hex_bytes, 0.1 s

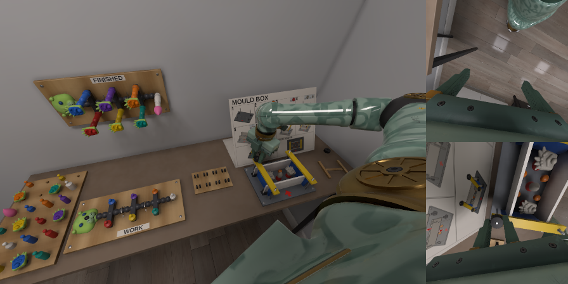R 180 492 414, 0 100 0, 63 0 -77, 25. L -463 452 -185, 0 100 2, 47 2 -88, 110. Base. Head -36 44. Camera 582, 0 70 72, 100 0 0

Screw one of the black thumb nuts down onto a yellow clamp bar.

8008008007FF800ADDFFF800800800800800800000800800800800800
